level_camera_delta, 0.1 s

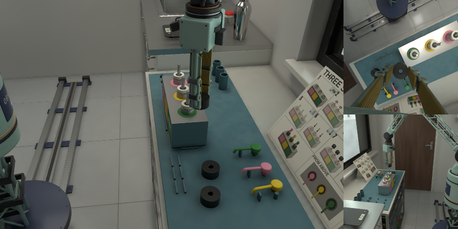R 84 484 774, 2 100 -1, 44 0 90, 54. Base. Camera 716, 0 58 81, 100 0 0

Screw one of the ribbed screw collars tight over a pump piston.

R480489547501493502490 B500500500
